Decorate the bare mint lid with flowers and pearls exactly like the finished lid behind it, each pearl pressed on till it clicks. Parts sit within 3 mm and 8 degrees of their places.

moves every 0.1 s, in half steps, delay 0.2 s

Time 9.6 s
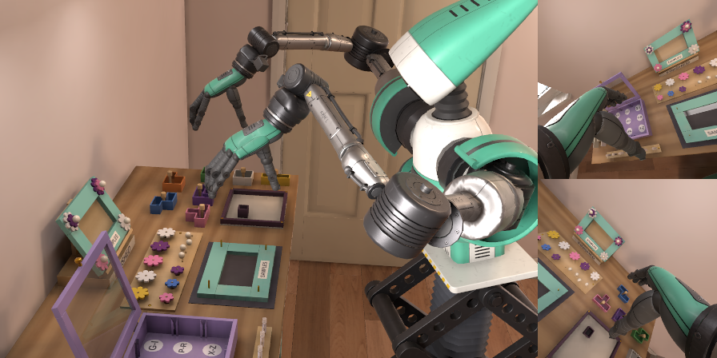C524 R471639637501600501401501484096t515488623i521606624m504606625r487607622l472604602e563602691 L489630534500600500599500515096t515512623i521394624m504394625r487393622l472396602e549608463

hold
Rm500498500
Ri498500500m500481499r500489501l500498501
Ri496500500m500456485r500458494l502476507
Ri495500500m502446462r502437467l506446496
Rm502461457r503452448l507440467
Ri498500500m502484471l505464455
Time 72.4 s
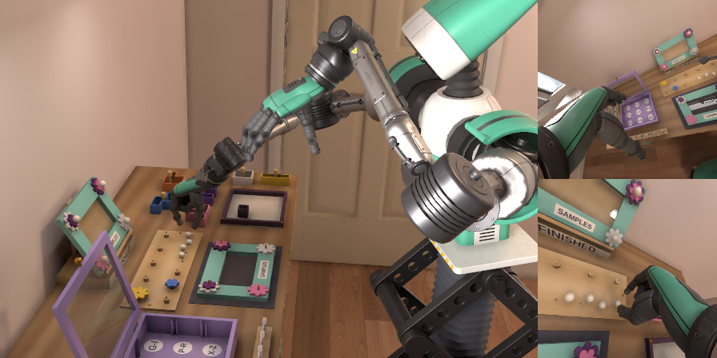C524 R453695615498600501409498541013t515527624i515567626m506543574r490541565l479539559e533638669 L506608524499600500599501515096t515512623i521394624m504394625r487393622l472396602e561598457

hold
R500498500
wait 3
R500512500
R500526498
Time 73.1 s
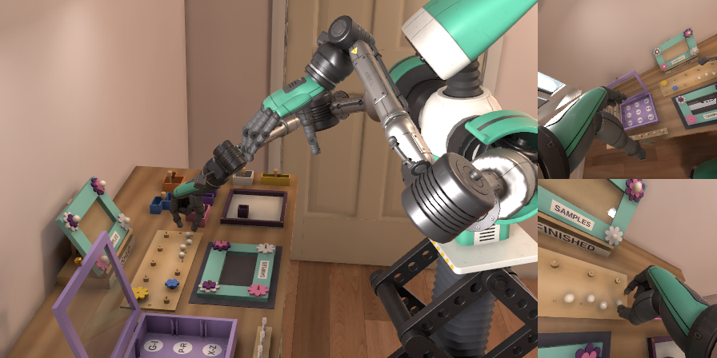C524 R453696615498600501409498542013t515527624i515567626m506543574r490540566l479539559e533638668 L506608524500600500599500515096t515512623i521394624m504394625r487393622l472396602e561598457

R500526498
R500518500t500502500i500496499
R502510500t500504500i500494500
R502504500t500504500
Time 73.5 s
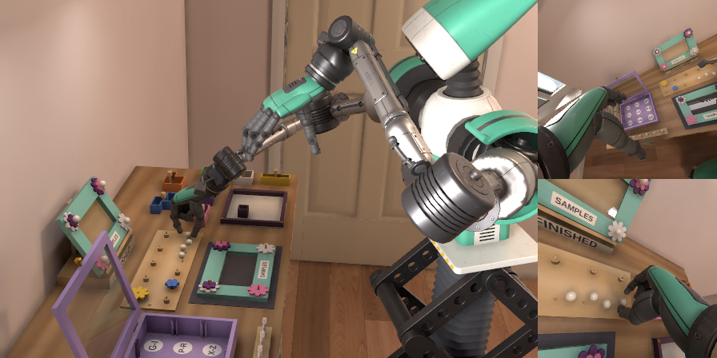C524 R453700615498600501409498542013t515527624i515567626m506543574r490540566l479539559e533640668 L506608524500600500599500515096t515512623i521394624m504394625r487393622l472396602e561598457

Rt500504500i501495500
Rt500504500i501494500
Rt500504500i501494500
R500502500t500502500
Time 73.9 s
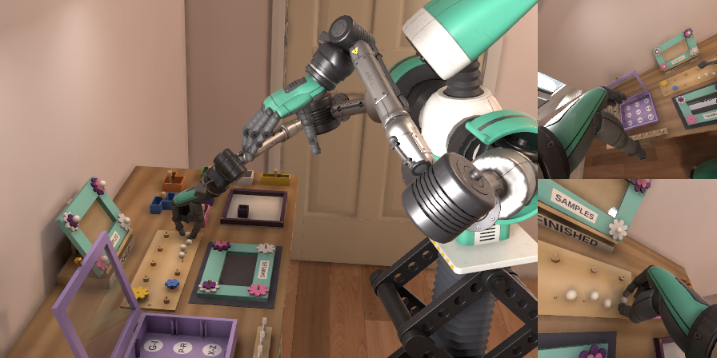C524 R453701615498600501409498542005t515531624i516560626m506544574r490540566l479539559e533640667 L506608524499600500599501515096t515512623i521394624m504394625r487393622l472396602e561598457

Rt500505499i500495498m500500499
Rt501510497i501491496m500500497r500500497l500500498
Rt501514495i502488495
Rm500500497r500500497l501500497
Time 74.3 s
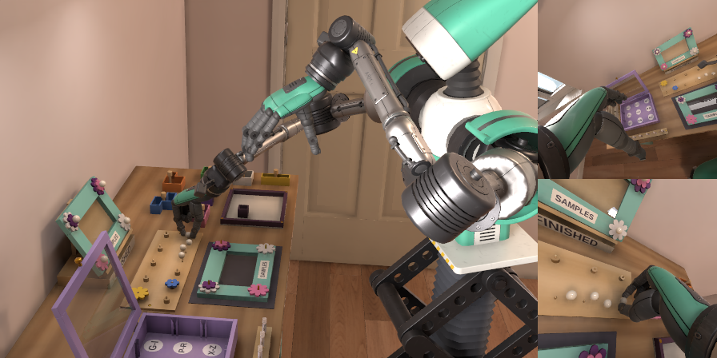C524 R453701615498600501409498542004t515531625i516557626m506544574r490540566l479539559e533640667 L506608524499600500599501515096t515512623i521394624m504394625r487393622l472396602e561598457

R500500502t501514496i502488496m500500497r500500497
R500484502m500500497r500500497l501501498
R502468500i502487495m500500497r500500497l500500498
R511454494500498502500
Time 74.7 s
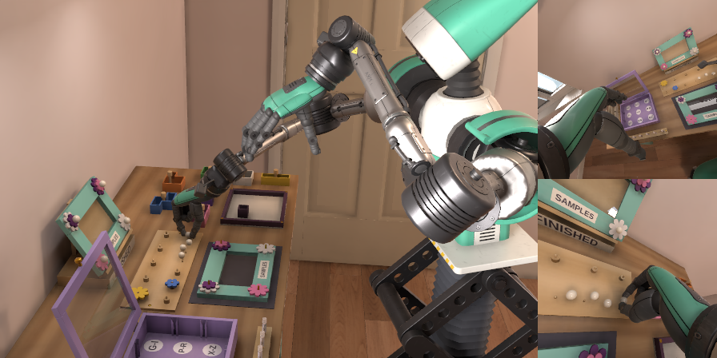C524 R453701615498600501409498542002t515533624i516557626m506544570r490540562l479540556e533640667 L506608524500600500599500515096t515512623i521394624m504394625r487393622l472396602e561598457

R529452490500494502500m500500497r500501497l500500498
R559464480500490500500e517480528
R590480472500484498500m500500497l500501498
R605492467500482500500m500500497r499501499
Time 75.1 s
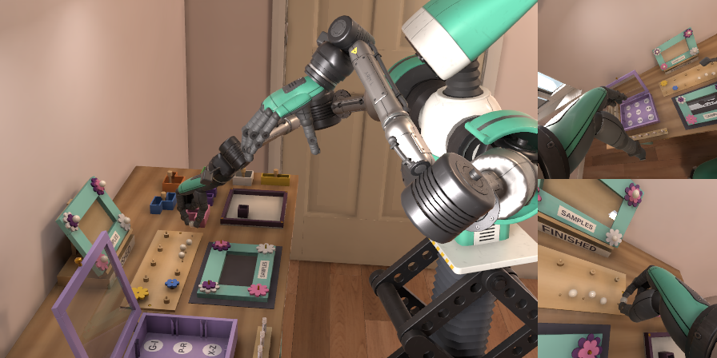C524 R457692613497600501408497539002t515533624i516556625m506544566r490540558l479540553e534638670 L506608524500600500599500515096t515512623i521394624m504394625r487393622l472396602e561598457

R612498464500482500500
R612500462500482498500
R610502464500480498500m500501499r500501499l500501499
R601506466500480498500e518500514
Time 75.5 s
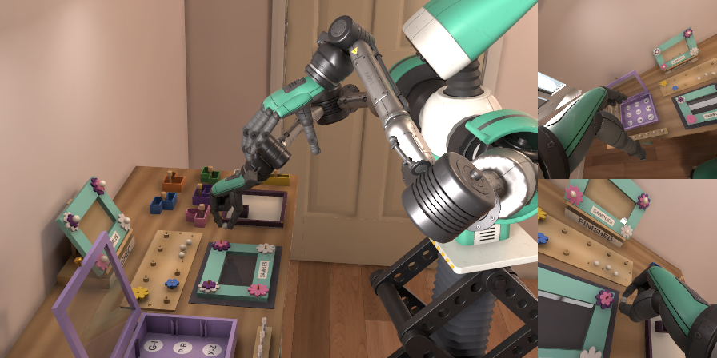C524 R479690606496600501404496528002t515533624i516556625m507544563r490541557l478541552e540636676 L506608524500600500599500515096t515512623i521394624m504394625r487393622l472396602e561598457

R588510472500482498500e512500509
R555514481500488500500
R529518490500492500500
R511514496
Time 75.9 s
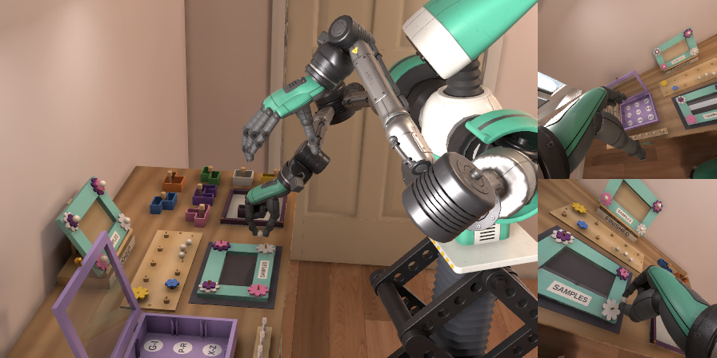C524 R499692600497600501401497515003t515533624i516556625m507545562r490542556l478542551e543636679 L506608524500600500599500515096t515512623i521394624m504394625r487393622l472396602e561598456

hold
hold
hold
hold
R496504497
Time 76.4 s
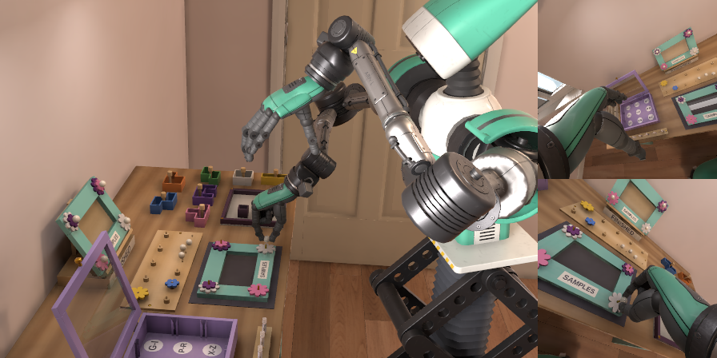C524 R501694599497600500401497512003t515533624i516556625m507545562r490542556l478542551e544637680 L506608524500600500599500515096t515512623i521394624m504394625r487393622l472396602e561598456

R495508497500500498500
R496510497
R498506500
R500506500
R502506500
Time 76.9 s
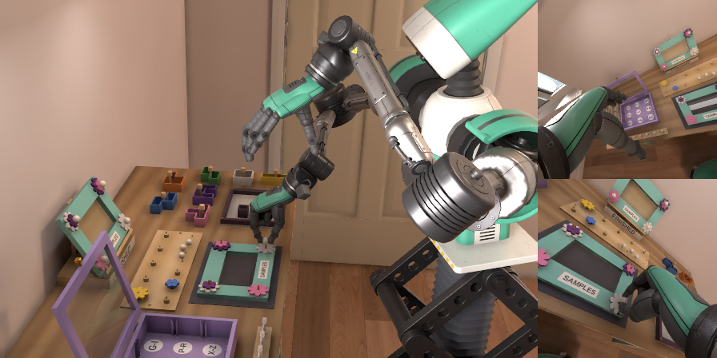C524 R500695599498600501401498512003t515533624i516556625m507545562r490542556l478542551e544638679 L506608524500600500599501515096t515512623i521394624m504394625r487393622l472396602e561598456

hold
hold
hold
hold
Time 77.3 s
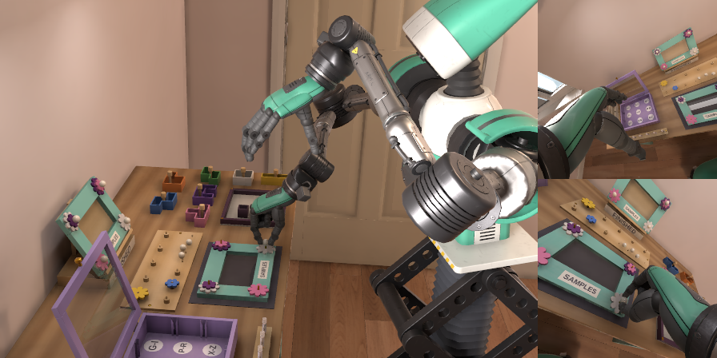C524 R500696599498600501401498512003t515533624i516556625m507545562r490542556l478542551e544638679 L506608524499600500599501515096t515512623i521394624m504394625r487393622l472396602e561598456

R500504500t502510497i501491497r500501500
R500506500t501503499i501497499
R500506500t500499500i500501500r500499500
Rt500499500i500501500r500499500
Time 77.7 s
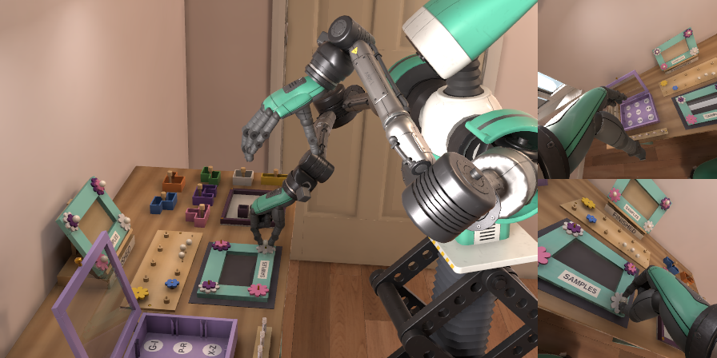C524 R500697599498600501401498512003t515533624i516556625m507545562r490542556l478542551e544639679 L506608524499600500599501515096t515512623i521394624m504394625r487393622l472396602e561598456

Rt500499500i500502500
R500496500t500498500i500502500
R500490500t500496500i499504500
R500484500t500497500m500500501
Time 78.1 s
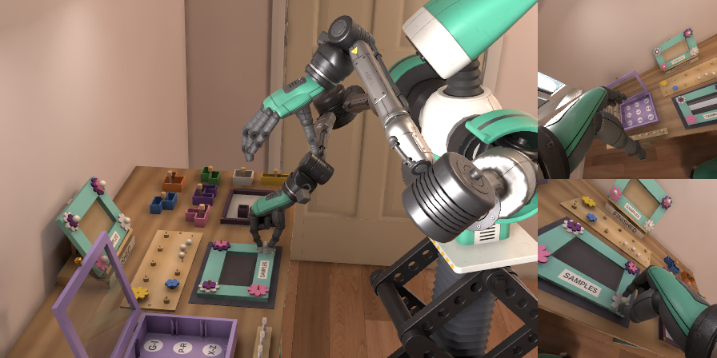C524 R500698599498600501401498512006t515531624i516558626m507545562r490542556l478542551e544639679 L506608524500600500599500515096t515512623i521394624m504394625r487393622l472396602e561598456

R502484502t500500499i499504500m500500502r500498503l500499501
R502484502t500505500i500496500m500498512r500498510l501497509
R502488502t501506500r500499509
R500494500i501494500
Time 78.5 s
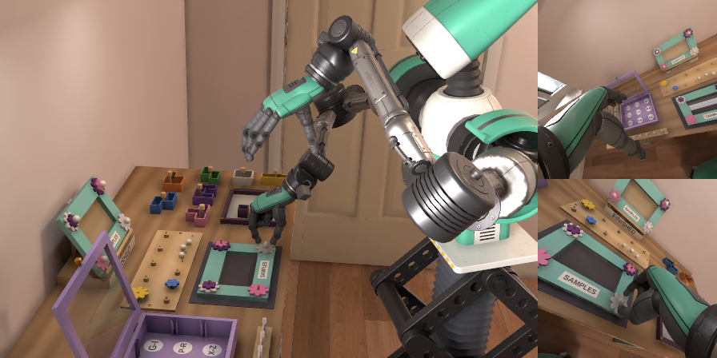C524 R500695599498600501401498512011t515528624i515562626m507545563r490541557l478541551e544638679 L506608524500600500599500515096t515512623i521394624m504394625r487393622l472396602e561598456

R500498500t500504500i501494500
Rt500504500i501494500
Rt500504500i501494499
Rt500504500
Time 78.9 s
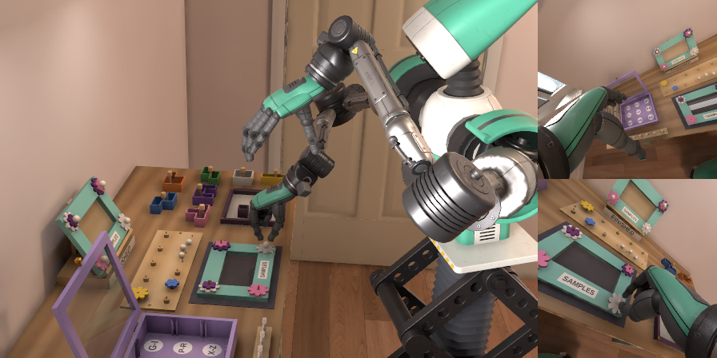C524 R500693599498600501401498512001t515534624i516556626m507543574r490540566l479539560e544637679 L506608524500600500599501515096t515512623i521394624m504394625r487393622l472396602e561598456

Rt500504500
Rt500505500
R500504500t500505500
R500508500t500505499i500495499m500500499r500500499l500500499
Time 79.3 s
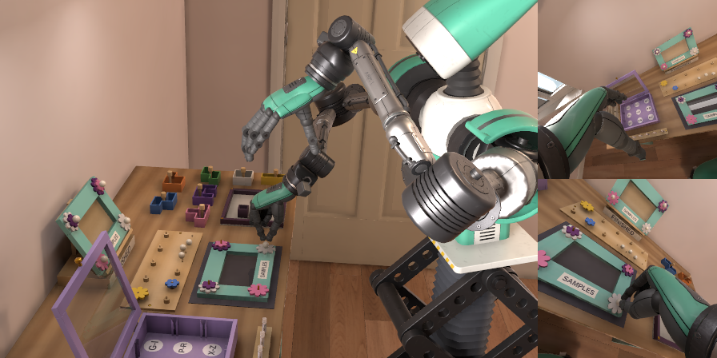C524 R500693599498600501401498512000t515538625i517551625m507543575r490540566l479539560e544637679 L506608524499600500599501515096t515512623i521394624m504394625r487393622l472396602e561598456

R500514500t500505498i501494498m500500497r500500497l500500498
R502516500l501500497
R502522500m500500497r500500497
R500526500m500500497r500501498l500501498
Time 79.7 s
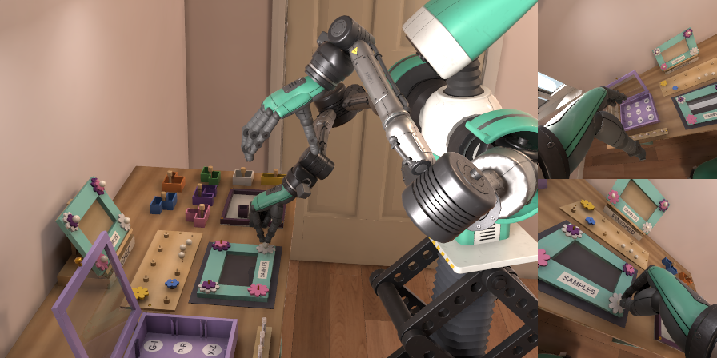C524 R500695599498600501401498512000t515540625i517552626m507543574r490540565l479539559e544638679 L506608524499600500599501515096t515512623i521394624m504394625r487393622l472396602e561598456

R500524502r500501498
Rm500501498l500501499
R500524502500500498500
hold
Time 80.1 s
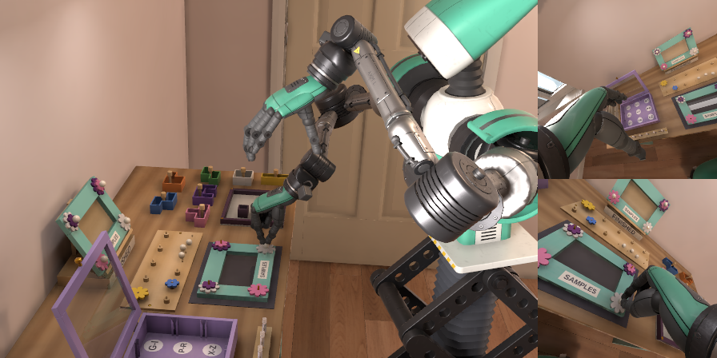C524 R501696598497600500401497512000t514541624i517552626m507543569r490541562l479540556e544638679 L507607524499600500599501515096t515512623i521394624m504394625r487393622l472396602e561598456

R500522502
R499516504
R497508504
R498498502
R500490502
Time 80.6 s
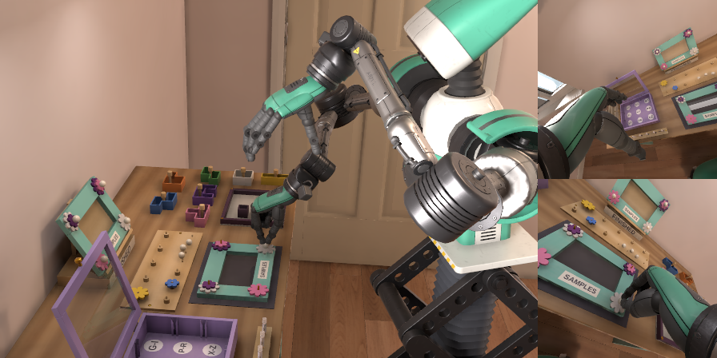C524 R501696599497600500401497512000t514541624i517552626m507544568r490541561l479540555e545638679 L507608524499600500599501515096t515512623i521394624m504394625r487393622l472396602e561598456

R500482502500498500500t501500500i500499500m500499501r500500501l500500501
R496478501t501493500i499508501m500499504r500500502l500500502
R473480502500496500500t500488500i498514500m500500505
R445486507500494500500t500489500m500500504r500500502l500500502
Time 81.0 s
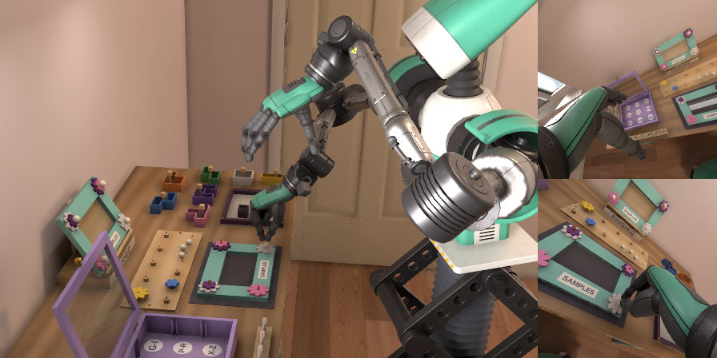C524 R500693599498600500401498511000t515539624i517553626m507544569r490541562l479540556e544638680 L506608524500600500599500515096t515512623i521394624m504394625r487393622l472396602e561598456

R420492512500494500500r500500502l500500502e488482499
R405496515500494500500r500500502
R399498515500492500500r500500502l500499501
R399498515498492502500i500501500r500499501
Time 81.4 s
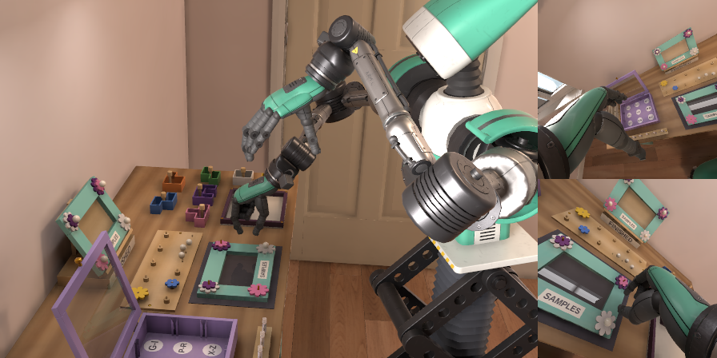C524 R488691601498600501400498508011t515528624i515565626m507543574r490541564l478540559e543635679 L506608524499600500599501515096t515512623i521394624m504394625r487393622l472396602e561598456

R401500516498494502500
R403502516500494502500
R416512513500494502500
R435520509500494502500e480502479
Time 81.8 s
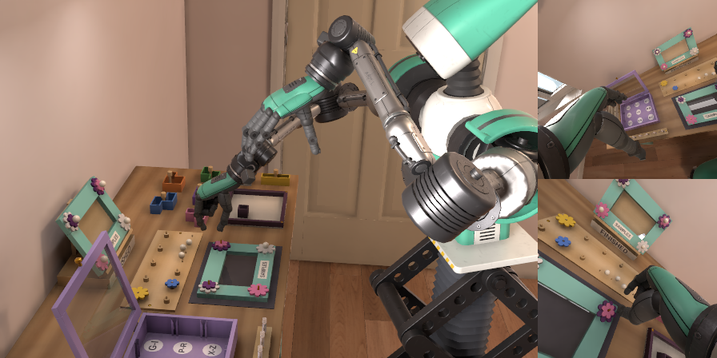C524 R469691604498600500400498503012t515528624i515566626m507543574r490540566l478539559e539635676 L506608524499600500599501515096t515512623i521394624m504394625r487393622l472396602e561598456

R462524504500494502500
R485522503
R498514502
hold
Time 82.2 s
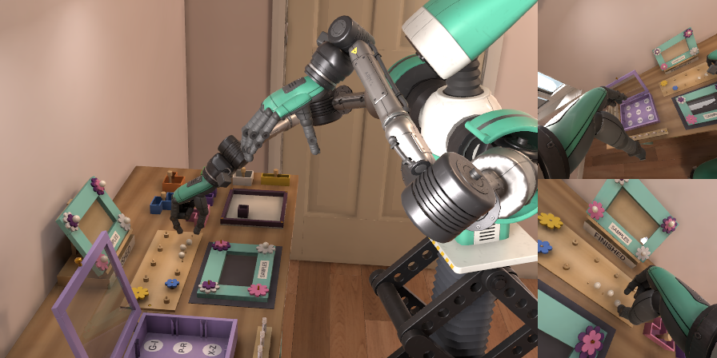C524 R454695606498600500400498498012t515527624i515566626m507543574r490540566l478539559e535635672 L506608524500600500599500515096t515512623i521394624m504394625r487393622l472396602e561598456

hold
hold
hold
R502514500
R502528500
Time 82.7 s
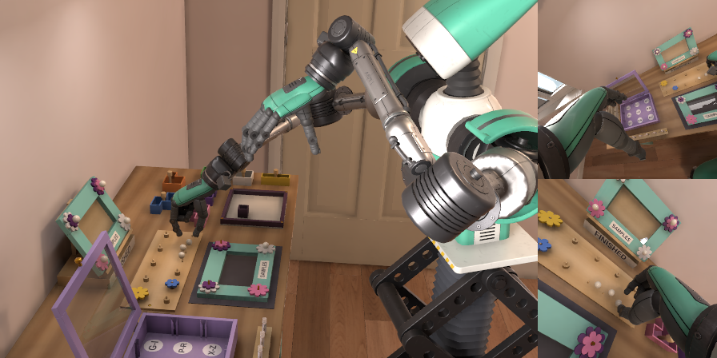C524 R454696606497600500400497498012t515527624i515566626m507543574r490540566l478539559e535636672 L506608524499600500599501515096t515512623i521394624m504394625r487393622l472396602e561598456

R502528498
R500518500t500503500i500496500
R500508500t500505500i500494500
R500504500t500505500i501494500
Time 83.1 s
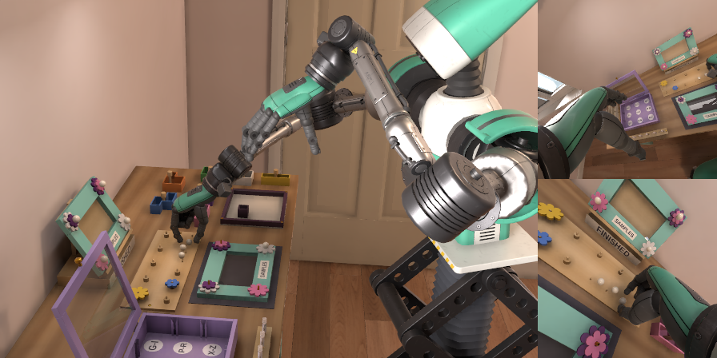C524 R454701606497600500400497498012t515528624i515566626m507543574r490540566l478539559e535638671 L506608524500600500599500515096t515512623i521394624m504394625r487393622l472396602e561598456

Rt500505500i501494500
Rt500505500i501494500
Rt500501500i500494500
Rt500505498i500495498
